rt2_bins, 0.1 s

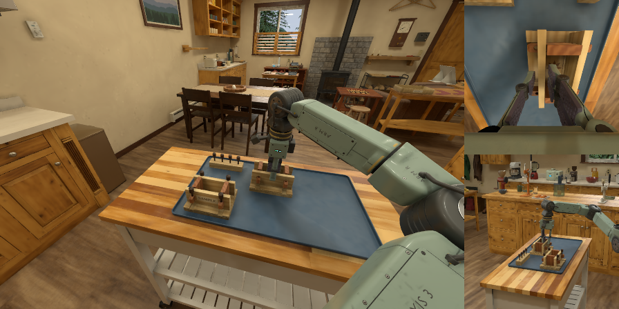R 722 -29 996, 5 0 -100, 100 -4 5, 24. Base. Camera 243 18 1370, 82 17 -55, 20 -98 0

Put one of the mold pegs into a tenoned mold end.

0 132 134 135 128 128 128 192 128 128 128
